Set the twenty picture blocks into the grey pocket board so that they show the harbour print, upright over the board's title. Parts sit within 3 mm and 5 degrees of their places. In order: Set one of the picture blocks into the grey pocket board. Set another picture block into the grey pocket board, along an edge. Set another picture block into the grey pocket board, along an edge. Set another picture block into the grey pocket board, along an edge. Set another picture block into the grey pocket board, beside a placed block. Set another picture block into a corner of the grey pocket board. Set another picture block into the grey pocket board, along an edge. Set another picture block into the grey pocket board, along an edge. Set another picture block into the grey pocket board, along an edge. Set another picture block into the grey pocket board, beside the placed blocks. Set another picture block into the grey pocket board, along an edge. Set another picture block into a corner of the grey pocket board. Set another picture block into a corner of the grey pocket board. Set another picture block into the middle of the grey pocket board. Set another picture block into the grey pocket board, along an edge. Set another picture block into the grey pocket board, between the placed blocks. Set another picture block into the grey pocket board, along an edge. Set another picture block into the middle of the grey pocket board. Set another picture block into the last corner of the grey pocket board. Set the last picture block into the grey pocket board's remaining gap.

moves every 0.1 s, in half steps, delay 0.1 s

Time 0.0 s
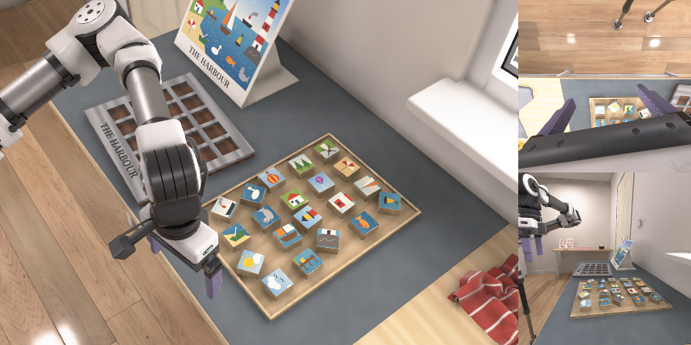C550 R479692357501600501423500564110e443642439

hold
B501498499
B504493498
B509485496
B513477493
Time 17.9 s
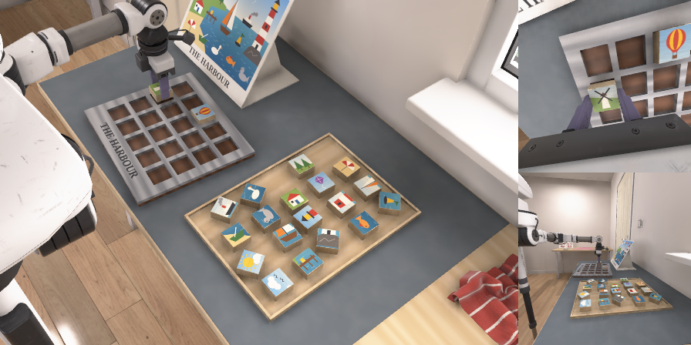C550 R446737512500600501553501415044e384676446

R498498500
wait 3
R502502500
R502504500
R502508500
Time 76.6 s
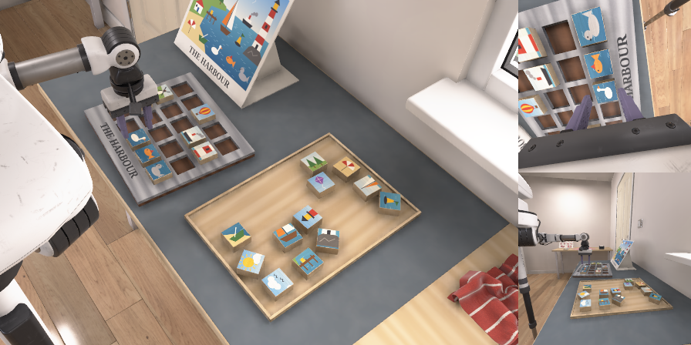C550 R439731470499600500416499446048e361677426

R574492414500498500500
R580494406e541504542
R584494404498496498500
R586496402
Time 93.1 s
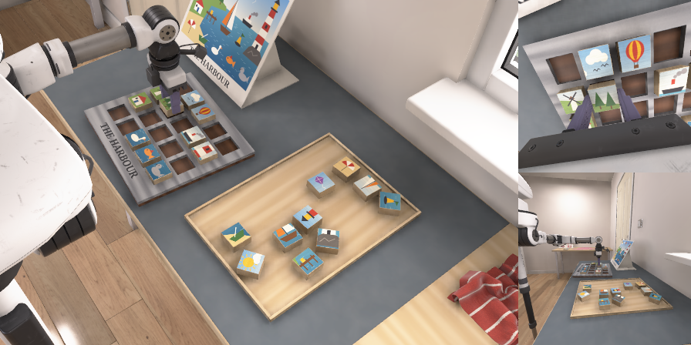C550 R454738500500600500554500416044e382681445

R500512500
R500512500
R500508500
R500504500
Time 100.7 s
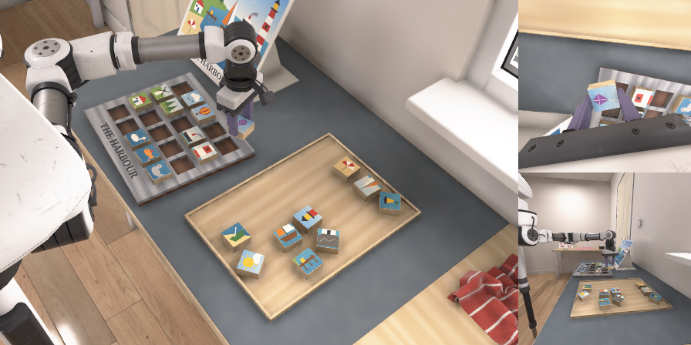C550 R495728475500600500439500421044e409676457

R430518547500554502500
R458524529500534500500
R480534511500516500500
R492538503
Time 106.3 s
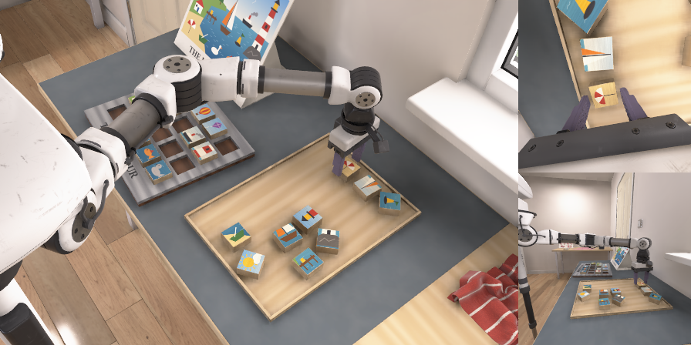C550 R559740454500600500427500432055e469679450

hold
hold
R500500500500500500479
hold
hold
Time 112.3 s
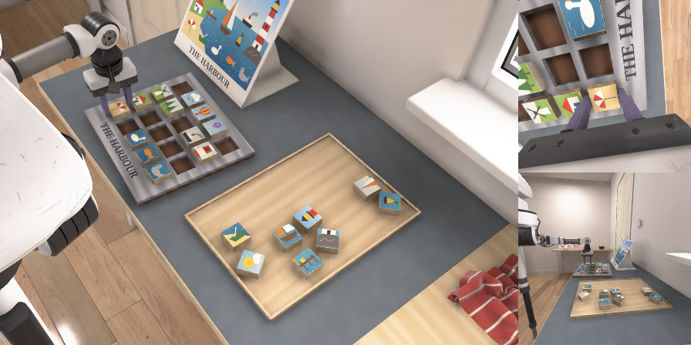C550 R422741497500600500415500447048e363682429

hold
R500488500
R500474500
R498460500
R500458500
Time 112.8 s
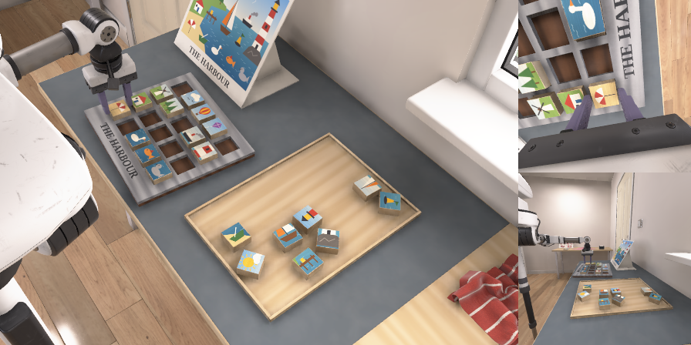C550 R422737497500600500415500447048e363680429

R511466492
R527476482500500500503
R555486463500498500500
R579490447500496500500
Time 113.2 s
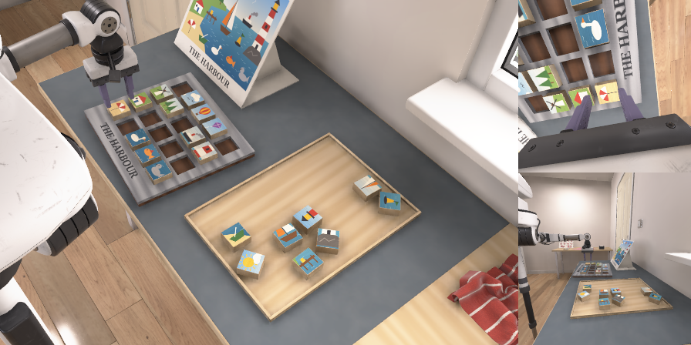C550 R425731495500600500416500446048e363677429

R595492435500496500500e522506523
R602492429500496500500
R606494427498496500500
R606494425498496498500
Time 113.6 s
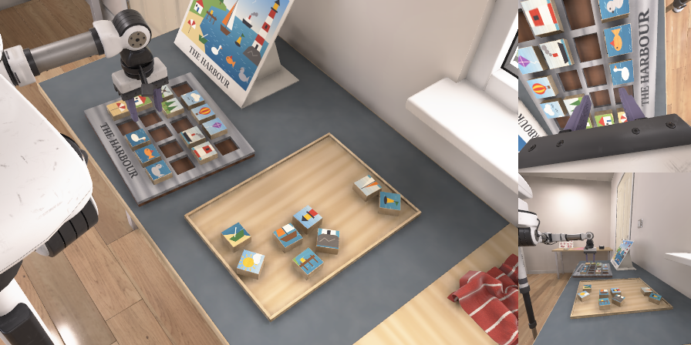C550 R445729481499600501417500444051e367677433

R606498425500496498500
R606498427500496500500
R608500426498496500500e577504553
R606502427498494498500e583506550
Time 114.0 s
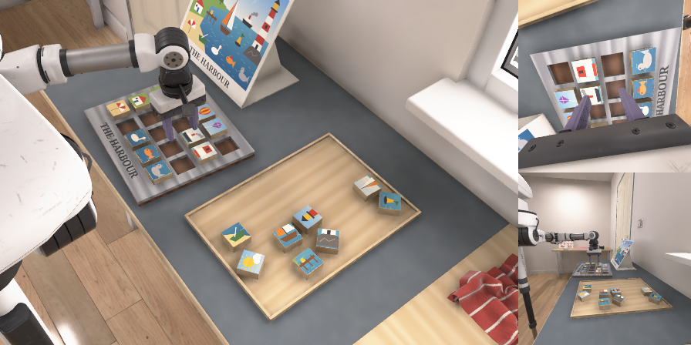C550 R467729466499600501419500441051e378676443

R606504425e588506547
R606504425500496500500e596506546
R606504427500496500500
R606506427500496500500
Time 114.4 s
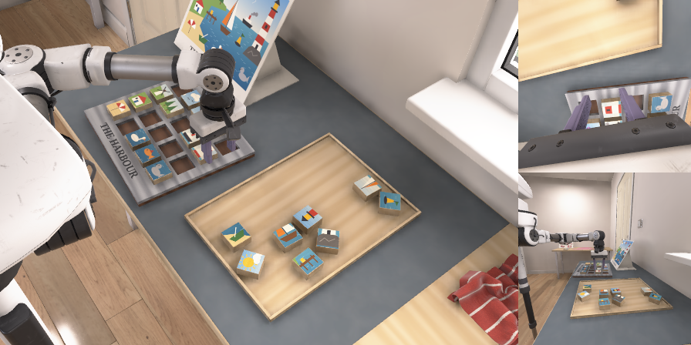C550 R490730450499600501421500439051e397677453

R606508427500496500500
R606508427500496498500
R604510427500496498500
R604512427500496500500
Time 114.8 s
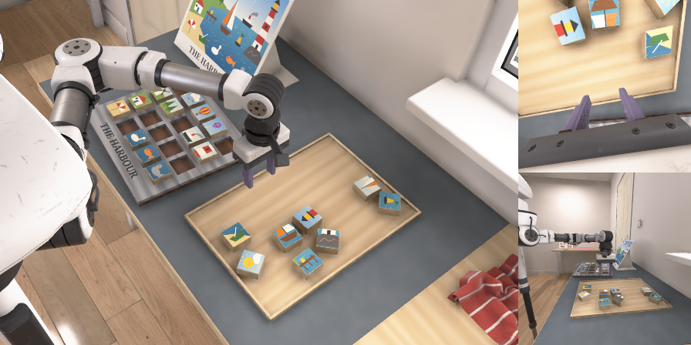C550 R512731435500600501423500436051e422677459

R598514430500496500500e618510494
R587516438500496498500e605514486
R564518456500496498500e571516487
R540518471
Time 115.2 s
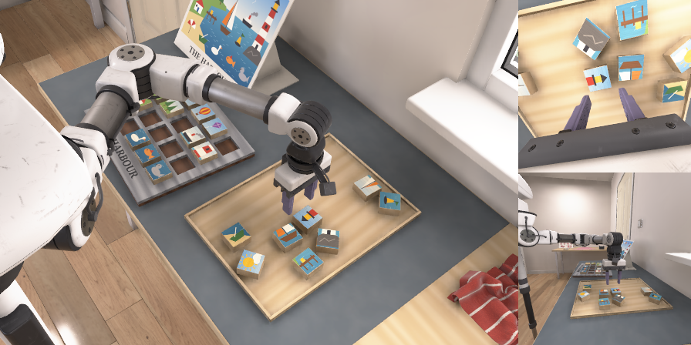C550 R531734421499600501425500434051e447679458

R518514487
hold
hold
hold
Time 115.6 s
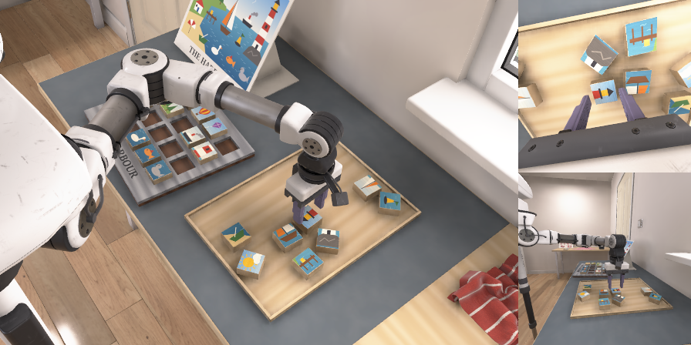C550 R535736419500600501425500433051e453680456

R500500500
R500502500
R500508500
R500518502
R502528500
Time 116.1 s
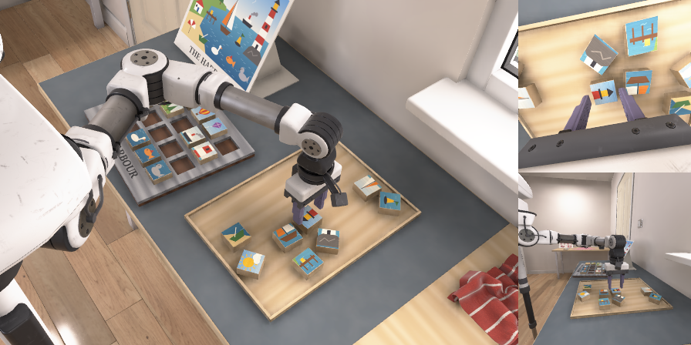C550 R535737419500600501425500433051e453680456

R502532500
R500520500
R498508500
R500500500
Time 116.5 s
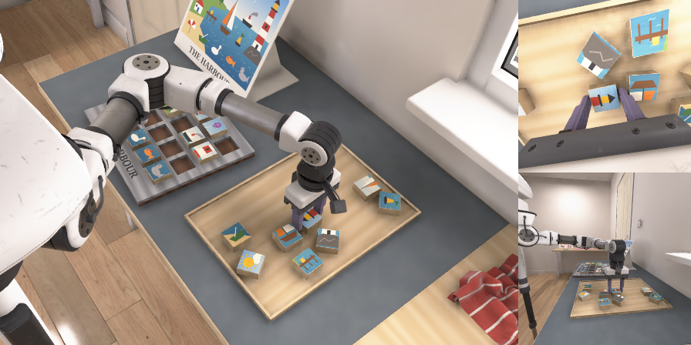C550 R535742419500600501425500433051e453683456

R500500500500500500483
hold
hold
hold
hold
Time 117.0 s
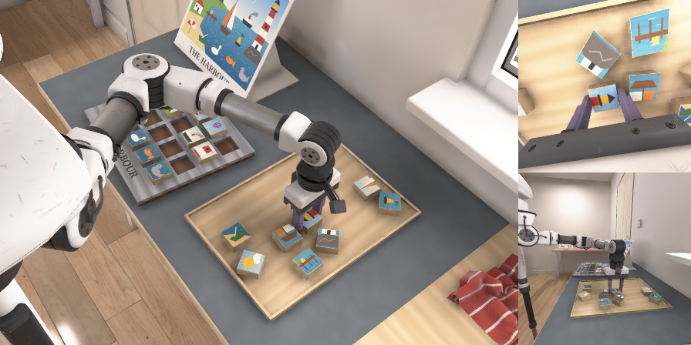C550 R535742419500600501425500433045e453683456

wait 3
R500486500
R500470500
R500456500
R500452502500498500500
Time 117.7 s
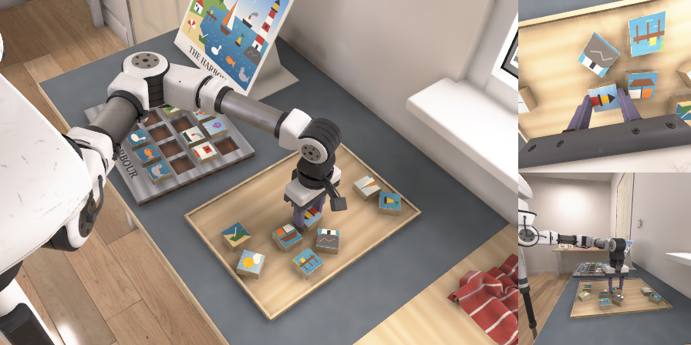C550 R535739419500600501425501433044e453681456

R495460507500490500500
R488472514500478500500
R476482526500456500500
R466488540500436502500
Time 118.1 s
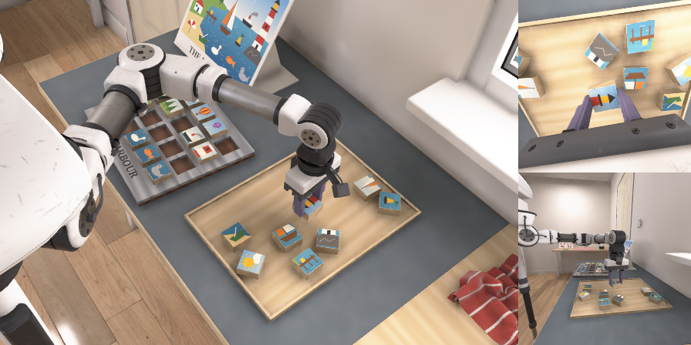C550 R534731420500600501431501428044e451677457

R459490549500422502500e443504511
R456490553500414500500
R452492554500412500500
R452492554500412500500
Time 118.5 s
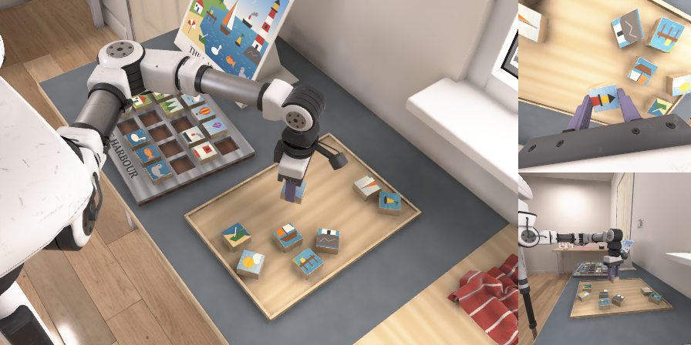C550 R526729429500600501476501403044e441677459

R454496554500410500500
R454498554500410502500e443506499
R452498554500412502500
R454500554500412500500
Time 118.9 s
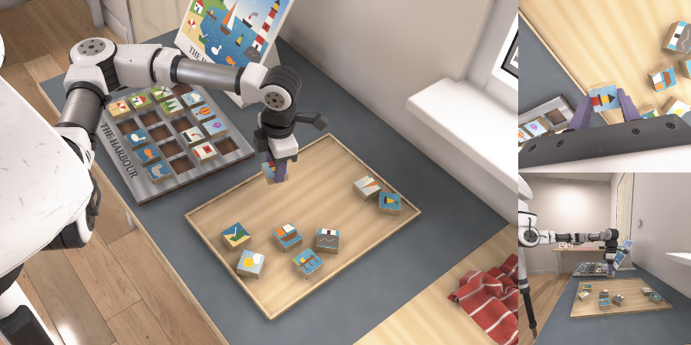C550 R516728441500600501540501408044e428677459

R452504554500410500500
R452502554500410500500
R452502554500410502500
R454504554500412502500
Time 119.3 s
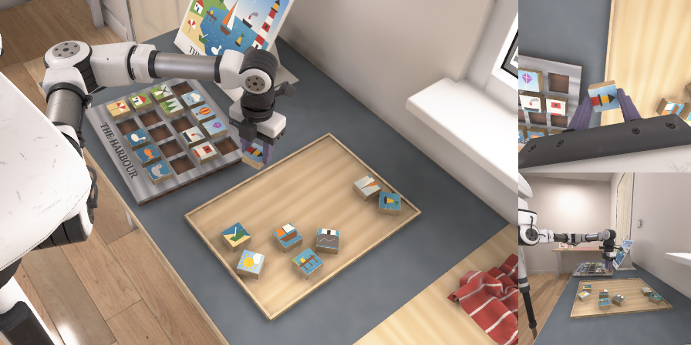C550 R506728452500600500587500451044e416678458

R454506556502412502500
R454508554502412500500
R455508550500416500500e460516488
R460512545500426500500
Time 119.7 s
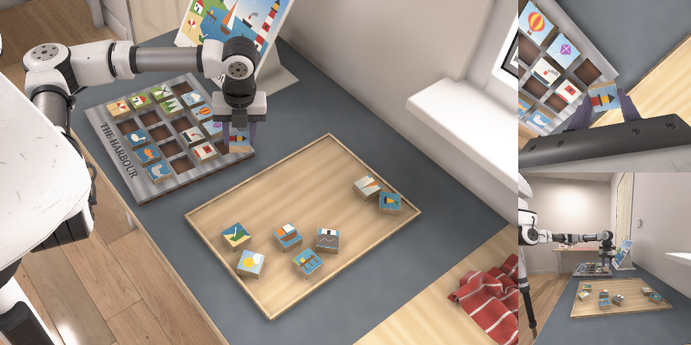C550 R496729463499600501599500512044e406678456

R471516533500446500500
R483518521502466500500
R493528509500484502500
R498536502500494502500
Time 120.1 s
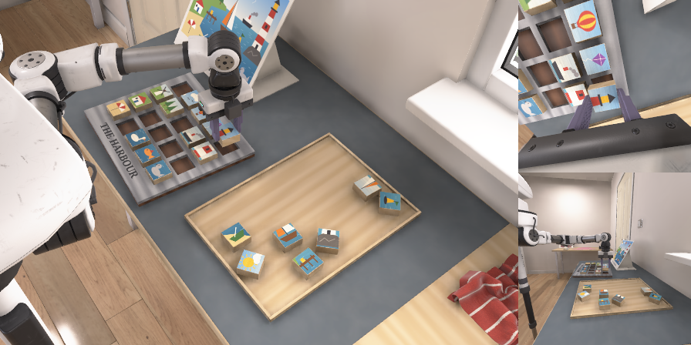C550 R490732471500600501586500551044e401682454

R500526500
R500510498
hold
R500500500
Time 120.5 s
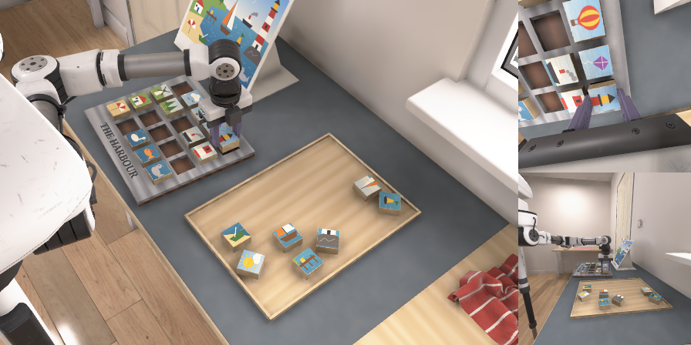C550 R489737471499600501584500554044e401684454

hold
R500502500
R502504498500502498500
R502508498
R500510500
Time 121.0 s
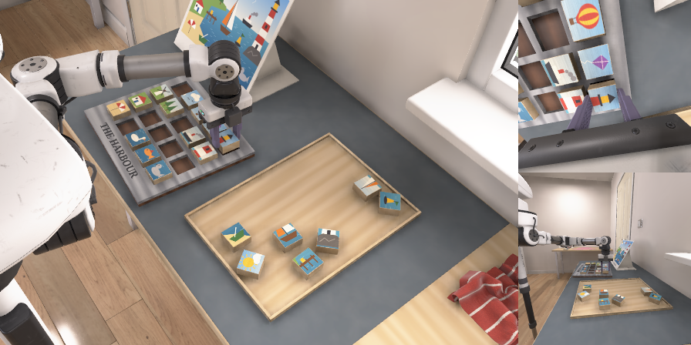C550 R490738471500600501585500553044e401684454

R500512500
R500512500
R500510500
R500506500
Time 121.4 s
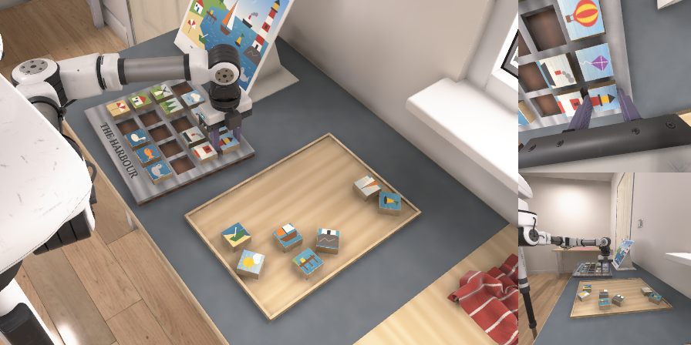C550 R490740471500600501585500553044e401685453

hold
hold
R500502500500500500510
R500502500500500500504
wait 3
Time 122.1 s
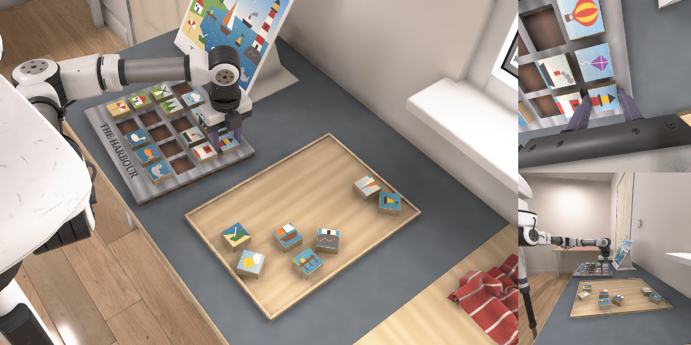C550 R490741471500600501585500553053e401685453

hold
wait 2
R500486500
R500472500
R500460500
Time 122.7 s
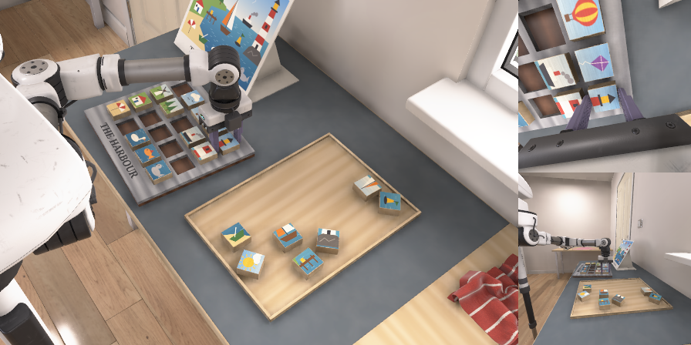C550 R490740471500600501585500553048e401685453

R502458500
R514462496
R531472489500500500507
R561482478
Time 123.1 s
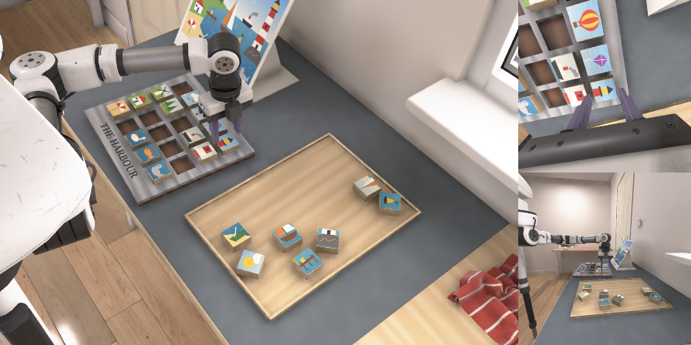C550 R490732470500600501585500553048e402681454

R588488466500498502500
R609492459
R618494455500498500500
R622498455e623502507
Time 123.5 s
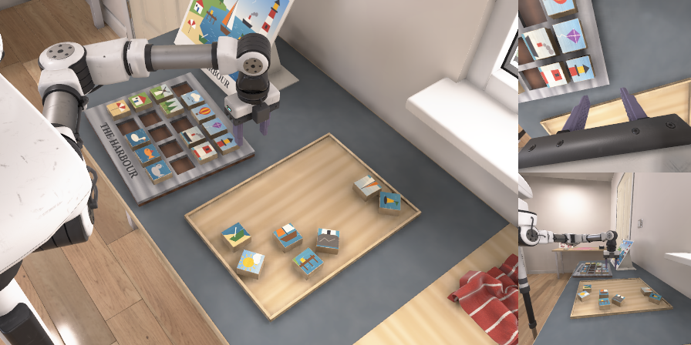C550 R507729464499600501585500553055e418678458

R624500454500496498500
R624506454
R622506455500498500500
R622510455500498500500
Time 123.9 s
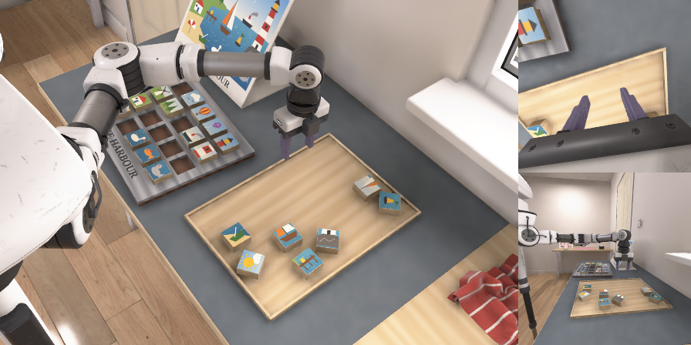C550 R533729454500600501583500555055e443678458

R622514455
R615518458500498498500
R601520462
R575524472502498500500
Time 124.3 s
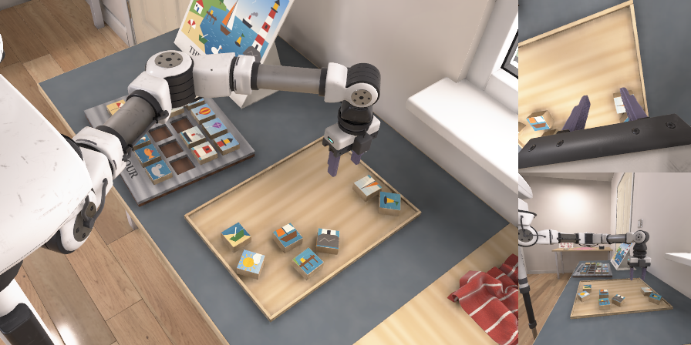C550 R558731445499600500583501556055e468678451

R548528482
R521520495
R506508499500500498500
hold
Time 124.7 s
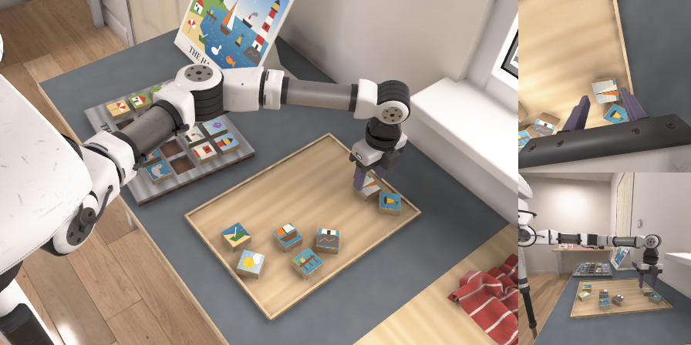C550 R570736440499600500582501557055e480679444

hold
R500510502500502500500
R502520502
R502528502
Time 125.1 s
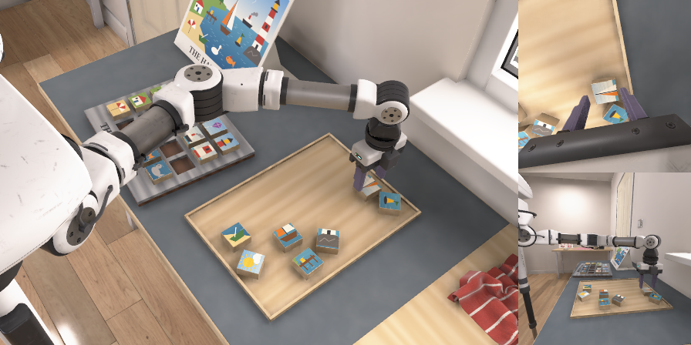C550 R570736440500600500582500557055e479680445

R502530500
R500522500
hold
hold
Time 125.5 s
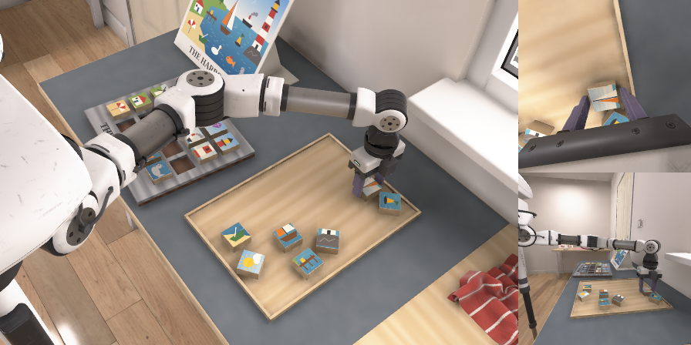C550 R570742441499600500583500556055e480682444

R500498500500500500479
hold
hold
hold
hold
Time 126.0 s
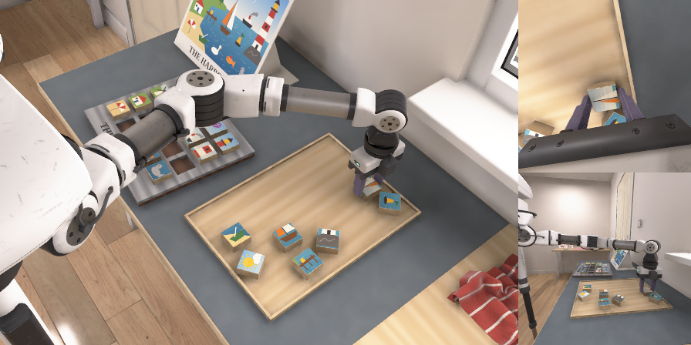C550 R570742441500600500583500556045e480682444

hold
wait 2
R500488500
R500472500
R500456500
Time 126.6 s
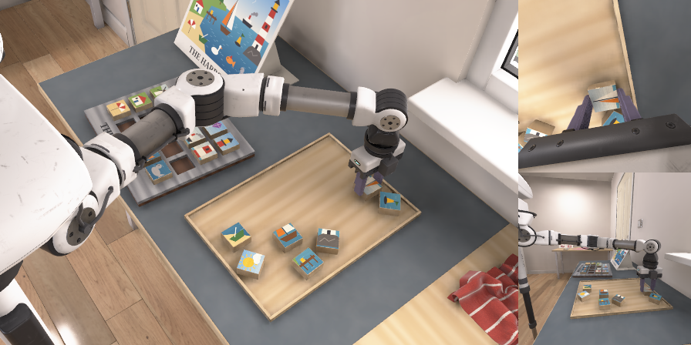C550 R570740441500600500583500556044e480682444

R498452500500502500500
R489460506500512500500
R472472513500524500500
R443482525500546500500
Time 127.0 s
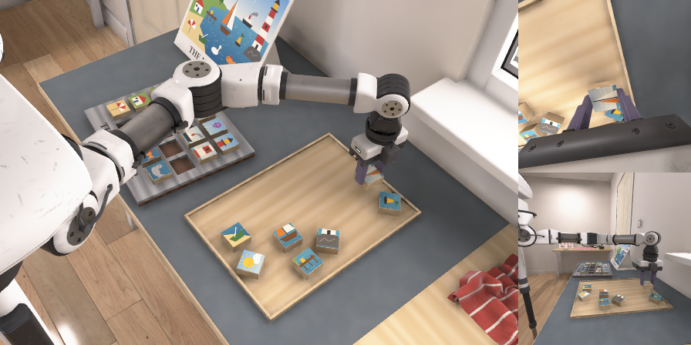C550 R568732441500600500586500552044e479677445

R418486535500568500500e419504541
R400488544498584500500
R392490547498592500500
R388492548498594500500
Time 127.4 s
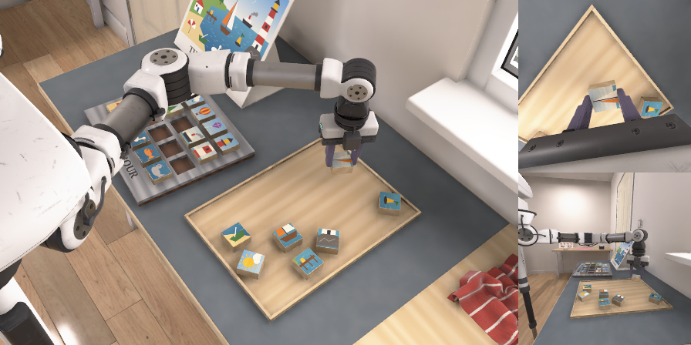C550 R551729449500600501600500504044e463677453

R388494548498596500500
R388494548500596500500
R388496548500596500500
R388498550500596500500
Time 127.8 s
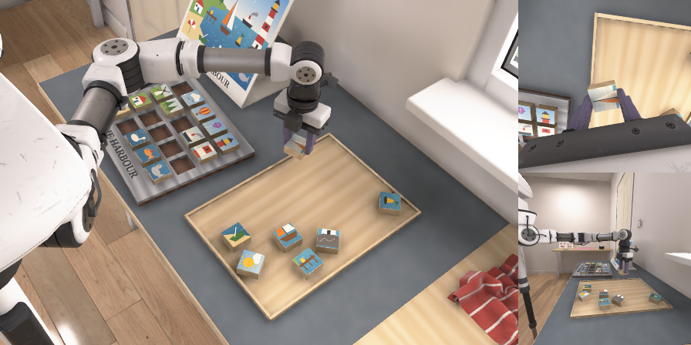C550 R527728459500600501579500439044e440676459

R388500550500596500500e394504496
R386500550500596500500e391506489
R386500548500596500500e400504483
R388500550500596500500e401500477
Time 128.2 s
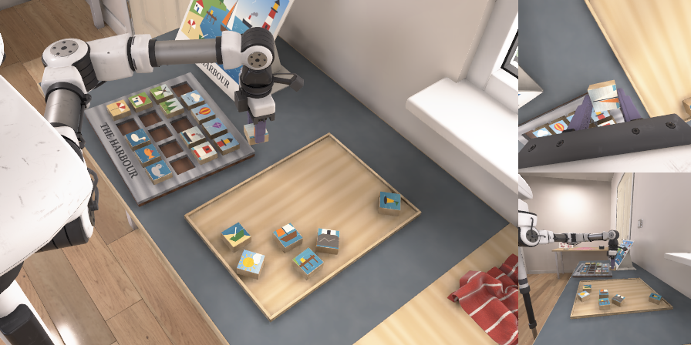C550 R504728470501600501523500403044e417677458

R388506548500596502500e405500472
R388508550500596502500e412502469
R390508548500594500500
R396508547502590500500
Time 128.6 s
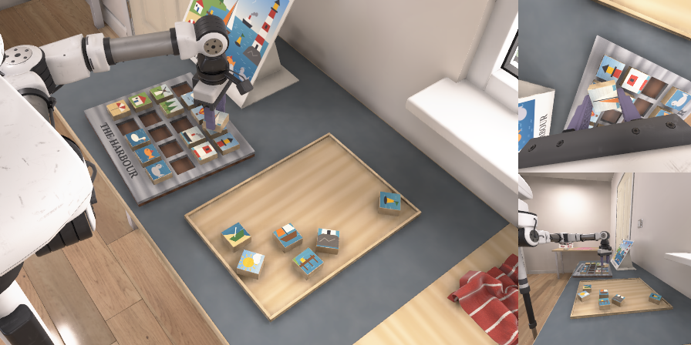C550 R480729480500600500456500410044e397677453

R405512541502580500500
R432514529500560502500
R458520519500538502500
R483530509500518500500
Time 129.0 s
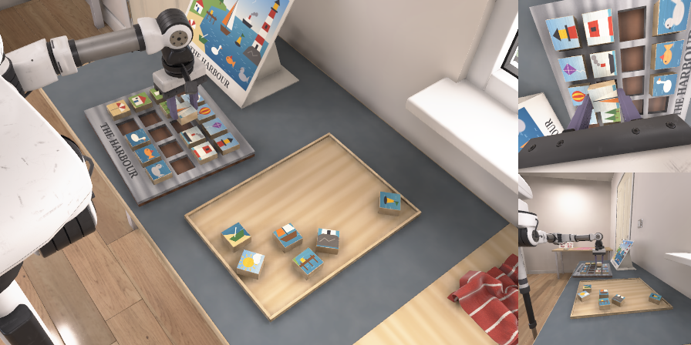C550 R463731487500600500418500443044e383678446

R494536503500506500500
R500526500
R500510500
hold
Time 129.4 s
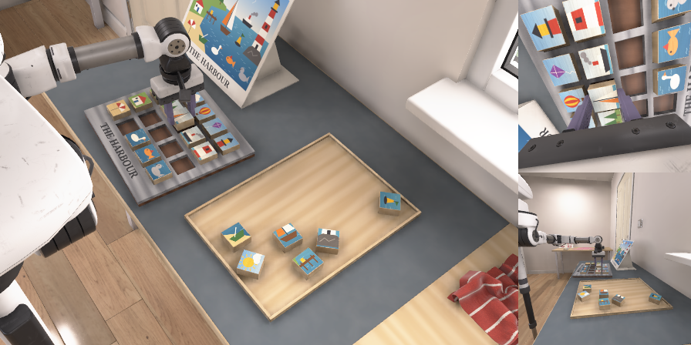C550 R462737488500600500415500447044e382680445

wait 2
R502502500
R500504500
R500508500
R500510500
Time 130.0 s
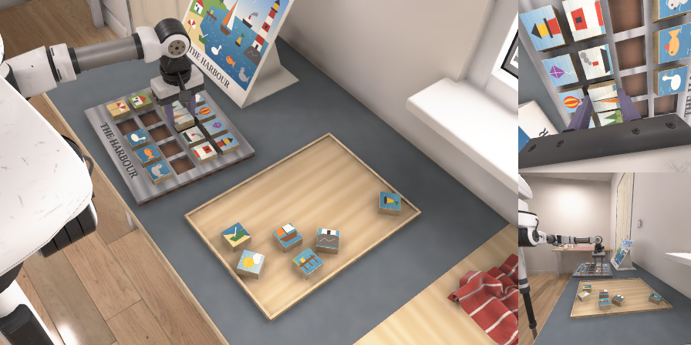C550 R462738488500600500415500447044e382680445

R500512500
R500512500
R500512500
hold
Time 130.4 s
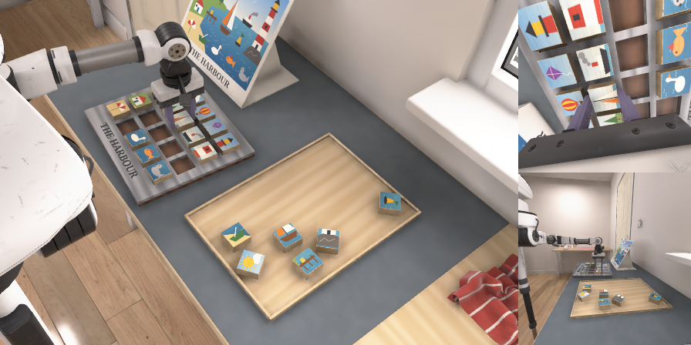C550 R462740488500600500415500447044e382681445

hold
R500500500500500500510
R500500500500500500504
hold
hold
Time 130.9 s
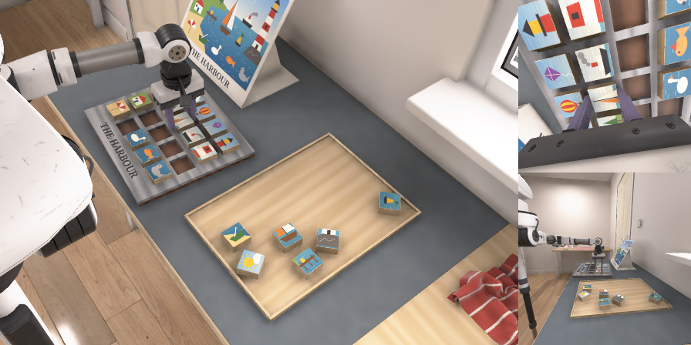C550 R462741488500600500415500447044e382682445

hold
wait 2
R500488500
R500474500
R500462500
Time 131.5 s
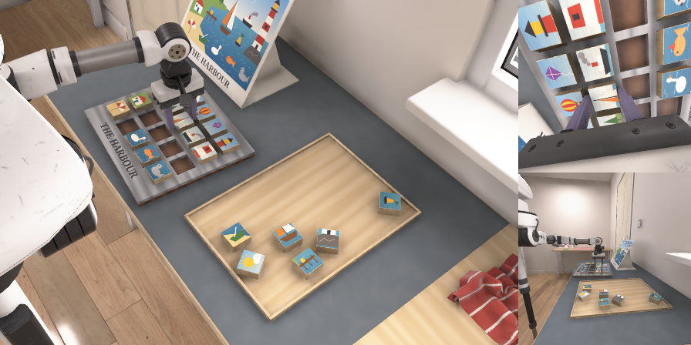C550 R462739488500600500415500447048e382681445

R502458500
R511464490500502500500
R525474476500506500507e507494505
R547484452500512500500e522500513
